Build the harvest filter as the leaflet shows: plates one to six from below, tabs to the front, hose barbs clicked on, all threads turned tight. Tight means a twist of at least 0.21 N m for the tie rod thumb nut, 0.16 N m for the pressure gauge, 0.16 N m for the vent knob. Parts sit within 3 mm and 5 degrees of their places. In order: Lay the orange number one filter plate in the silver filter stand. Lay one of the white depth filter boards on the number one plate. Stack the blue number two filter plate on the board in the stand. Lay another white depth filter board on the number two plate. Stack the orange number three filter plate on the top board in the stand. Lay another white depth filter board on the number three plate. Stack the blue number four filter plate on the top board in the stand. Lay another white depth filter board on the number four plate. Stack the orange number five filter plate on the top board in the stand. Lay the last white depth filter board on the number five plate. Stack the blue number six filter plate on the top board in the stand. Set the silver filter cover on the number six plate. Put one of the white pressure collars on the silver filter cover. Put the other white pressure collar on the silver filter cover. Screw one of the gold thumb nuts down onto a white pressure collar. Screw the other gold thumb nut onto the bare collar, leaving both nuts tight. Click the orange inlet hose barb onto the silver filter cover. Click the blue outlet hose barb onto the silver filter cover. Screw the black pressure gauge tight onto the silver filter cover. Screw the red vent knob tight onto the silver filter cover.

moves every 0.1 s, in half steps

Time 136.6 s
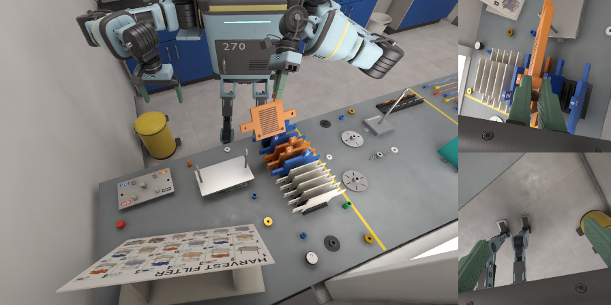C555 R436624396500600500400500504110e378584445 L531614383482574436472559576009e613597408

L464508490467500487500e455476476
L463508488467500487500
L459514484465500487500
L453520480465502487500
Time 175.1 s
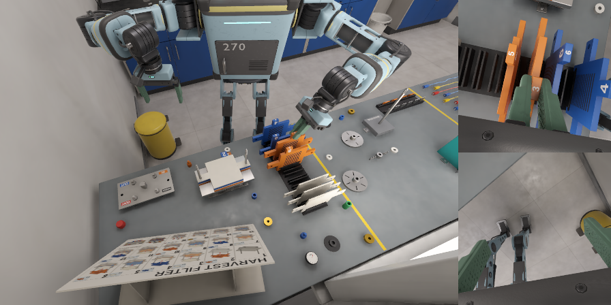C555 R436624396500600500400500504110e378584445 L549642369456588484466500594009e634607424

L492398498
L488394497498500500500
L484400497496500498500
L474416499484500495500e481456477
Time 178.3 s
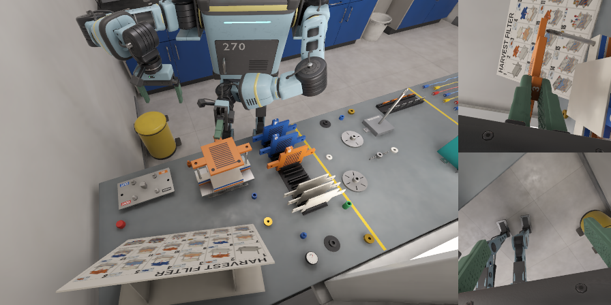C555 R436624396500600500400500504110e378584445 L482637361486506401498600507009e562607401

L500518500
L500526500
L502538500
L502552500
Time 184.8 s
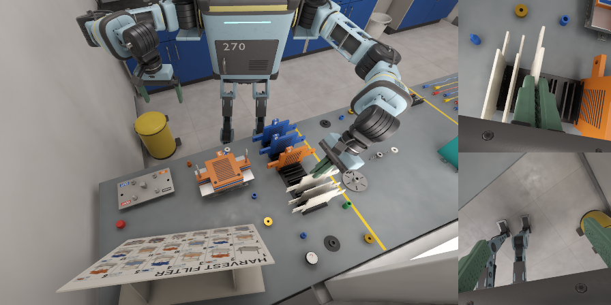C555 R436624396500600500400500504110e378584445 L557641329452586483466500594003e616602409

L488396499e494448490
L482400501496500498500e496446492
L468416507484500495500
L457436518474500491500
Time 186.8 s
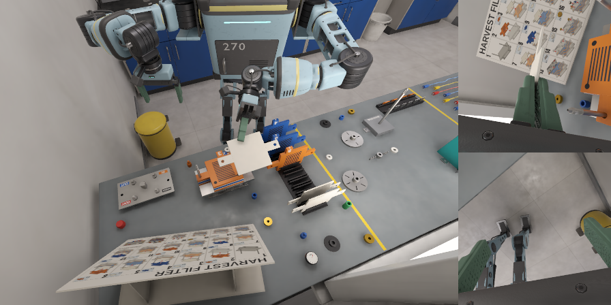C555 R436624396500600500400500504110e378584445 L499627351479531407488593534003e590600400

L411540518469500487500e396538495
L417538516472500489500e400536502
L430530513478500491500e418528508
L448524508484500493500e438522509
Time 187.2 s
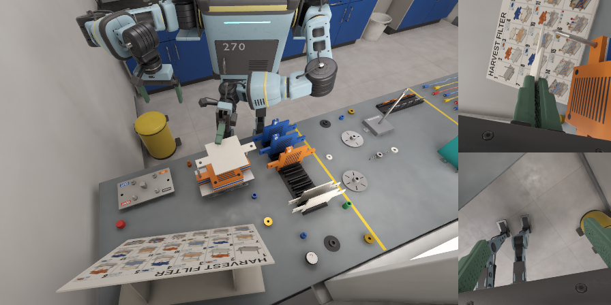C555 R436624396500600500400500504110e378584445 L482635354481514403495599515003e569607400

L472512505490500496500e466512505
L492504502
hold
hold
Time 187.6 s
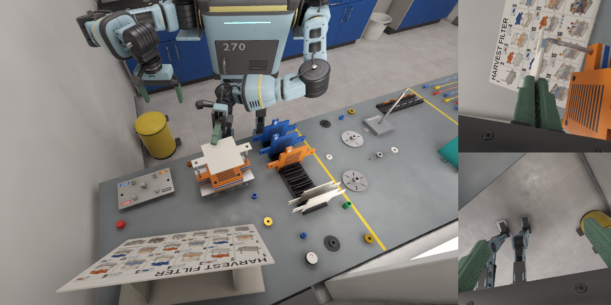C555 R436624396500600500400500504110e378584445 L480636354481511402496599512003e565609401

L500508498
L500514498502502500500
L500516498
L500518500
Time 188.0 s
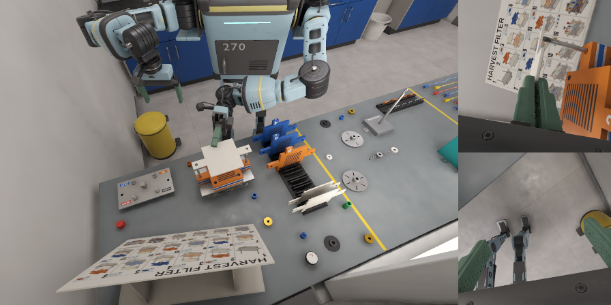C555 R436624396500600500400500504110e378584445 L480639354481512403496599513003e565610401

L500524500
L500530500
L500544500
L500554500e488524511
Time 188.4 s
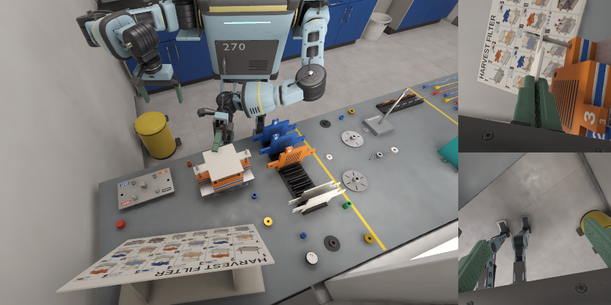C555 R436624396500600500400500504110e378584445 L480647354481512403496599513003e564614403

L500548500
L500536500
L500530502
L500520500
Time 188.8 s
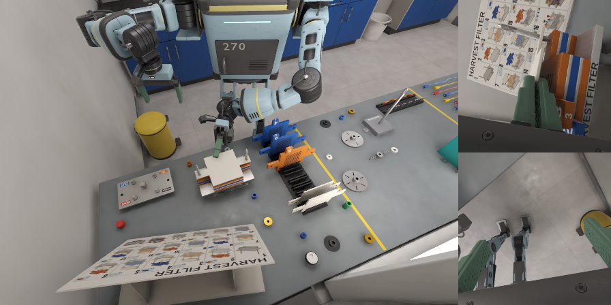C555 R436624396500600500400500504110e378584445 L480655354481512403496599513003e562619404

L500510500
hold
hold
L500500500500500500510
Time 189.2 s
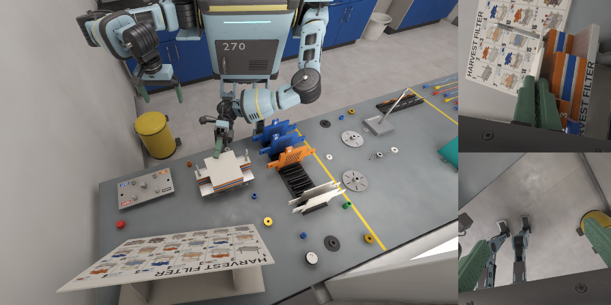C555 R436624396500600500400500504110e378584445 L480656354481512403496599513004e562619405

L500500500500500500506
L498502502
L493504516
L489498532
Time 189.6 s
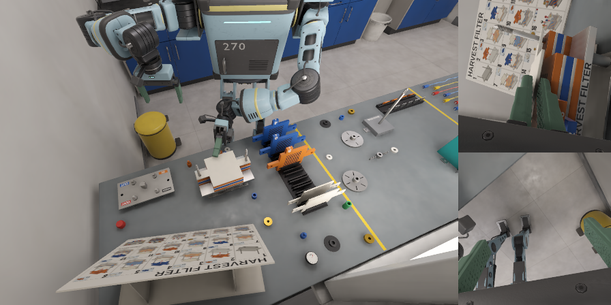C555 R436624396500600500400500504110e378584445 L479655357481512403496599513008e562620405

L498490540508500504500
L512478536516500507500e520486491
L525466525524498509500e537476484
L535460521530498511500e551474484
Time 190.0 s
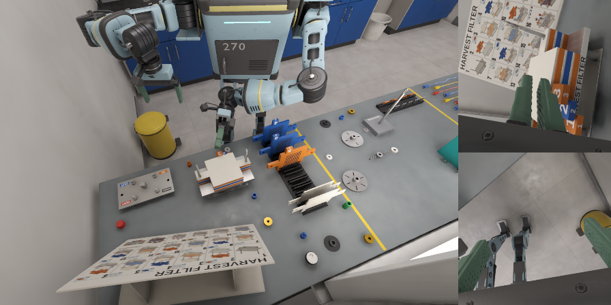C555 R436624396500600500400500504110e378584445 L482650364480525405491596528008e566618403

L539458518533500513500e560474487
L539456518533500513500e560474491
L541458518533500513500e556476494
L541460520533500513500
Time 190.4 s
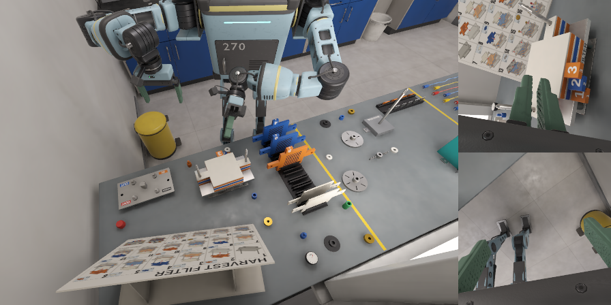C555 R436624396500600500400500504110e378584445 L491641368477546415482584551008e579612401

L541462520533500513500
L541462520533498513500
L543472522533498513500
L547480524533500513500
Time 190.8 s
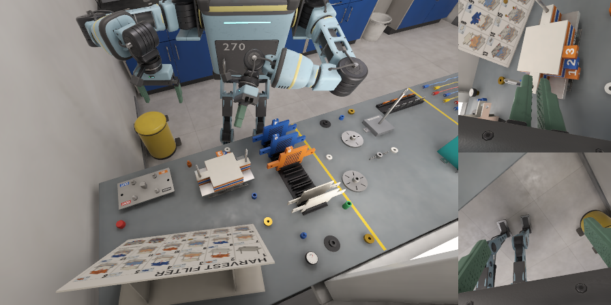C555 R436624396500600500400500504110e378584445 L501633373472564428474567570008e591609402

L551486526533500513500
L553492526532500511500
L553500528532500511500e565496523
L555506532533500513500e569498529
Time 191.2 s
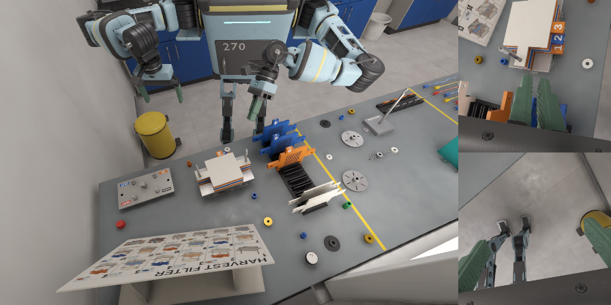C555 R436624396500600500400500504110e378584445 L513632379465577446470545584008e605608406

L558508534533500513500
L559510531533500513500
L557508532533500513500
L557512532534500511500
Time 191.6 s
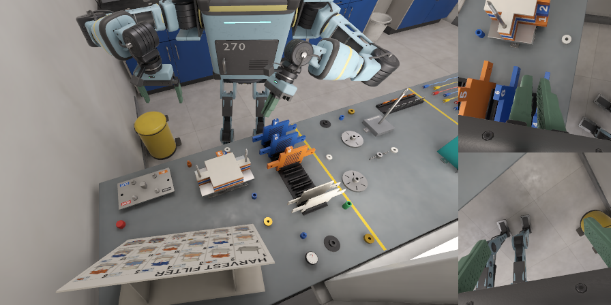C555 R436624396500600500400500504110e378584445 L526634386457584466466520592008e621609414

L555518532532500511500
L551526528528500511500
L535540519518500507500
L516546507510500502500
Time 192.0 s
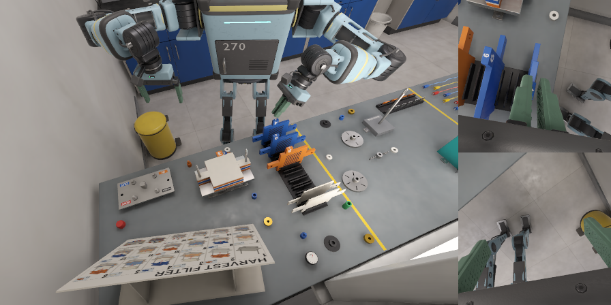C555 R436624396500600500400500504110e378584445 L535641391452586482466501594008e633611425

L504530504504500500500
L500510500
hold
L500500500
L500500500500500500514
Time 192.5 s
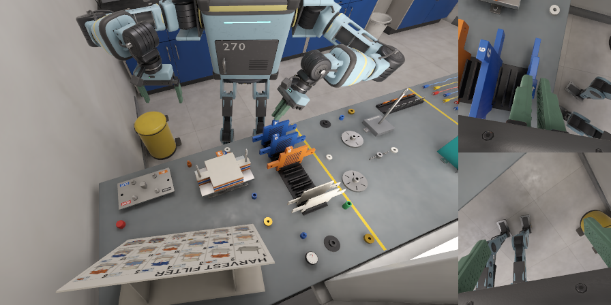C555 R436624396500600500400500504110e378584445 L535643391452586482466500594008e633613426

hold
hold
hold
L500502500
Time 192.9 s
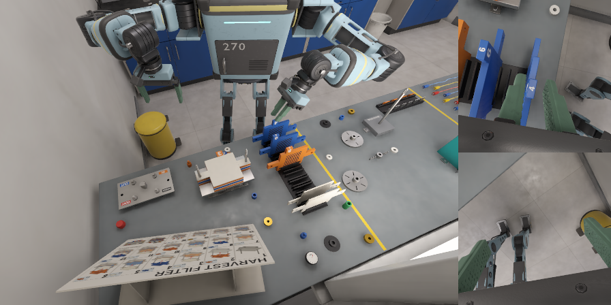C555 R436624396500600500400500504110e378584445 L535644391452586482466500594022e633613426

L500514500
L502528500
L502534500
L502532500
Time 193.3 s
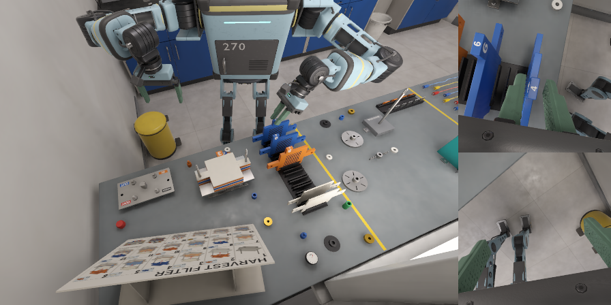C555 R436624396500600500400500504110e378584445 L536649391452586483466500594022e634615427

L500520500
hold
L500500500
hold
L500500500500500500478
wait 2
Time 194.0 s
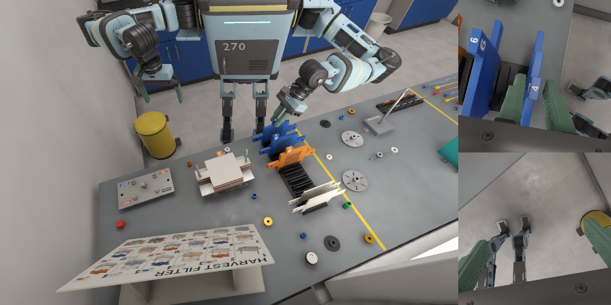C555 R436624396500600500400500504110e378584445 L536651391452586482466500594022e634616428

hold
hold
hold
L500494500
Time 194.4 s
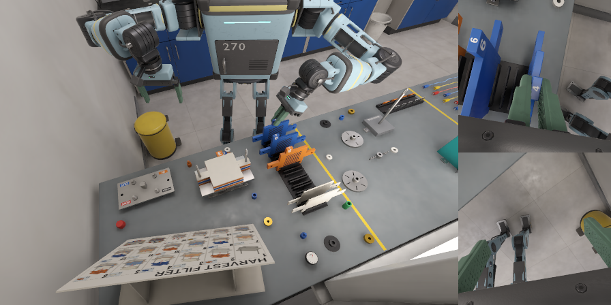C555 R436624396500600500400500504110e378584445 L536651391452586482466500594009e634616428

L500468500
L500438500
L496414498
L492398496e487450469
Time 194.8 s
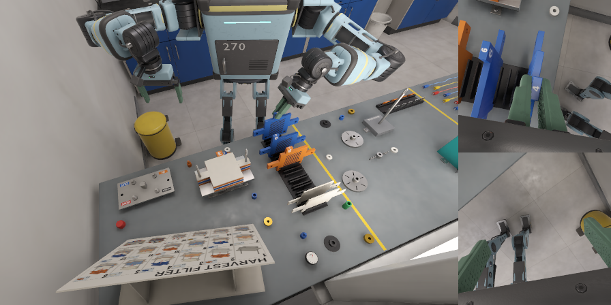C555 R436624396500600500400500504110e378584445 L536639391452586482466500594009e633612425

L488394497
L486398495496500498500
L476416491484500495500
L467438487472500491500
